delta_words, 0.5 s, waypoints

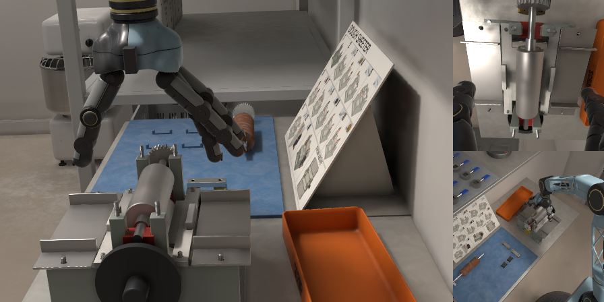R -119 300 829, 1 100 1, 100 -1 -3, 152, tips 0 -91 177, 30 120 161, 0 90 178, -30 121 160. Camera 503, -1 35 94, 100 4 0

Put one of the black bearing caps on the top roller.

R up 27 away 5 close 3t500505499i500504496m500493500r500503497
